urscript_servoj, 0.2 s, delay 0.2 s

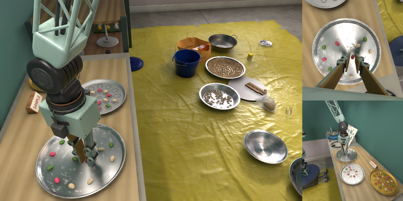R joints -64 50 104 0 27 93, 374 694 40, 0 0 -100, -49 -87 0, 22. Torso joints 147. Camera -53 538 658, 73 -8 -68, -11 -99 0
servoj([-1.1095, 0.8710, 1.8094, 0.0055, 0.4643, 1.6200])
rq_move(223)
set_torso([0.147])

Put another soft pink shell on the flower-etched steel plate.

servoj([-1.1095, 0.8698, 1.8095, 0.0055, 0.4651, 1.6199])
rq_move(235)
